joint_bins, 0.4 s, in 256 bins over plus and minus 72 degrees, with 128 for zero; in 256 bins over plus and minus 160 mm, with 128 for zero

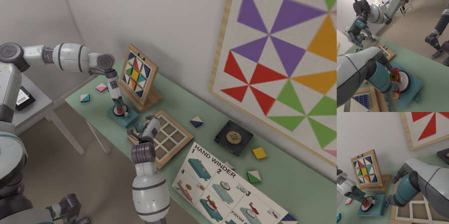R joints 87 41 -41 122 59 -61 82, 712 18 181, -3 82 -57, 100 3 0, 28, tips 21 24 153, 22 91 155, 9 54 92. L joints -26 123 58 99 139 -67 -74, 687 259 106, -1 2 -100, 17 98 1, 19, tips 21 -30 153, 23 -85 155, 9 -54 92. Torso joints 291. Base. Camera 474 -546 1099, 33 47 -81, 80 -60 -2

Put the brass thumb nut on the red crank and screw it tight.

128 128 128 128 128 128 128 60 128 128 128 128 128 128 128 128 128 146 119 111 148 95 163 203 42 128 128 128 128 128 128 128 128 128 130 128 128 128
